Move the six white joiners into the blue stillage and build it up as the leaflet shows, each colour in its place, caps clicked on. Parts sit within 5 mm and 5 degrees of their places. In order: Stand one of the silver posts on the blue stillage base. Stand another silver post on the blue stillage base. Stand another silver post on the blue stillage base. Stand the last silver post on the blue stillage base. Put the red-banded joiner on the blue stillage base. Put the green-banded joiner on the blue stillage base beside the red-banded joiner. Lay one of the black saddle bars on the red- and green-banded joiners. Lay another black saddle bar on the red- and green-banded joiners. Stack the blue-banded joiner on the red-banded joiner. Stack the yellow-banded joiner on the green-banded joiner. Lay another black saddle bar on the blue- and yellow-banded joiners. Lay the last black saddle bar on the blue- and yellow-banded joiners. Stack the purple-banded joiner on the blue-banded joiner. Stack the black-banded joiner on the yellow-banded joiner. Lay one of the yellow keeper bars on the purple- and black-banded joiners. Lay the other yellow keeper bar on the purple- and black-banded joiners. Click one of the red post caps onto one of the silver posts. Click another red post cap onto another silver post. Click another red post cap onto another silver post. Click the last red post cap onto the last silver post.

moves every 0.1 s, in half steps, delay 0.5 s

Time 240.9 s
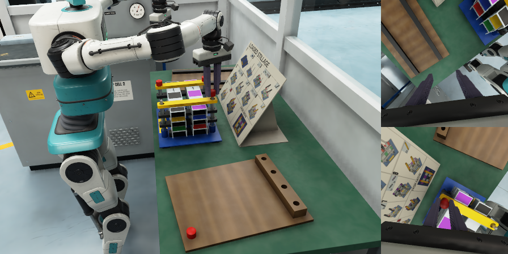C533 R519637512500600500411500455025e486564445 L467629621500600500461500408068e406573661

R499522499
hold
hold
R500510497
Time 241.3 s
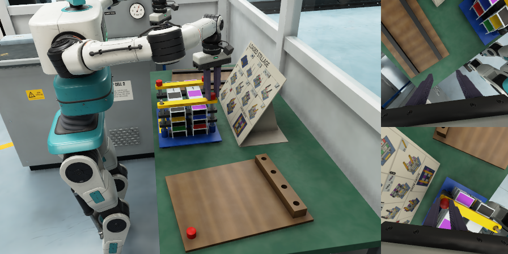C533 R519639512500600500411500455025e486566445 L467629621500600500461500408068e406573661

R500502497
R499500499
hold
R500500500
hold
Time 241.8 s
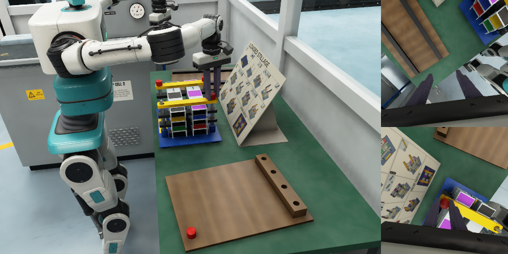C533 R519640512501600500411501455025e486566445 L467629621500600500461500408068e406573661

R500500500500500500514
hold
hold
hold
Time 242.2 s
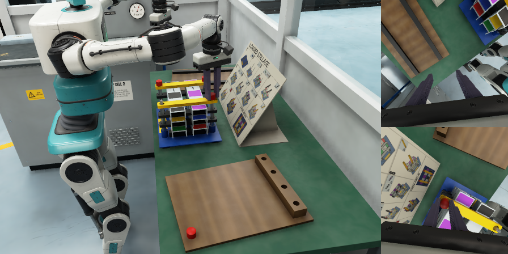C533 R519640512500600500411500455025e486566445 L467629621500600500461500408068e406573661

R500496500
R500482500
R499466496
R497456479500498500500
